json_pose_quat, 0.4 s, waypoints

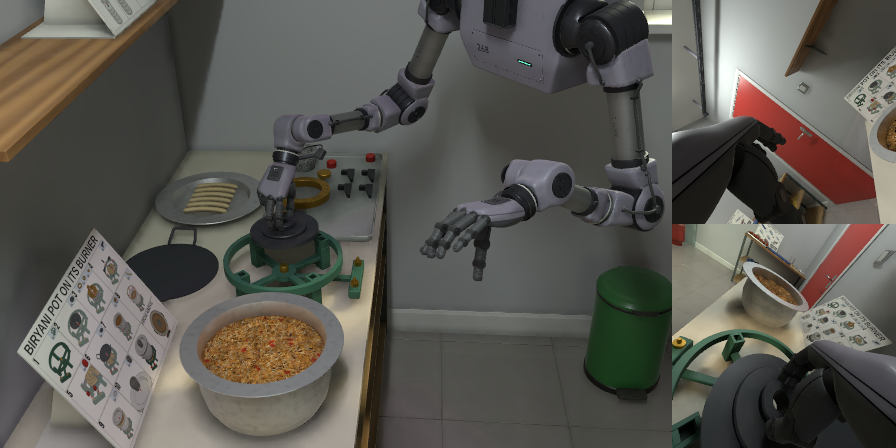R 450 -341 157, 0 0 -100, 85 53 0, 47, tips 14 15 125, 23 77 125, 5 77 126, -12 44 55, -28 40 51. L 496 323 400, 65 17 -74, -76 20 -62, 96, tips 15 12 123, 26 -105 124, 5 -106 125, -16 -106 122, -40 -102 103. Base. Camera 1248 1130 1122, -47 -72 -51, -83 56 -4
{"right": {"position": [0.450, -0.341, 0.157], "rotation": [0.001, -0.485, -0.874, 0.001], "gripper": 0.047, "thumb": [0.014, 0.015, 0.125], "index": [0.023, 0.077, 0.125], "middle": [0.005, 0.077, 0.126], "ring": [-0.012, 0.044, 0.055], "little": [-0.028, 0.040, 0.051]}, "left": {"position": [0.496, 0.323, 0.400], "rotation": [0.320, -0.612, 0.705, -0.161], "gripper": 0.096, "thumb": [0.015, 0.012, 0.123], "index": [0.026, -0.105, 0.124], "middle": [0.005, -0.106, 0.125], "ring": [-0.016, -0.106, 0.122], "little": [-0.040, -0.102, 0.103]}, "base": [0.000, 0.000, 0.000]}

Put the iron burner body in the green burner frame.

{"right": {"position": [0.451, -0.343, 0.162], "rotation": [0.000, -0.485, -0.874, 0.000], "gripper": 0.032, "thumb": [0.020, 0.061, 0.109], "index": [0.021, 0.053, 0.119], "middle": [0.005, 0.053, 0.117], "little": [-0.027, 0.040, 0.051]}, "left": {"position": [0.497, 0.322, 0.400], "rotation": [0.321, -0.613, 0.704, -0.160]}, "base": [-0.010, -0.013, 0.089]}
